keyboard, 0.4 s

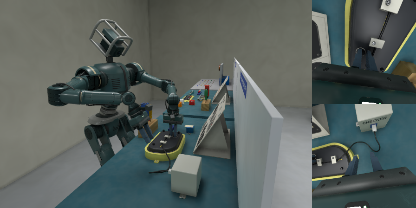R -44 369 799, 43 89 -16, -34 -1 -94, 36. L 86 453 1030, -1 100 0, -93 -1 36, 14. Base. Camera 524, -1 25 97, 100 4 0

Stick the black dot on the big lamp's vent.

L> r5
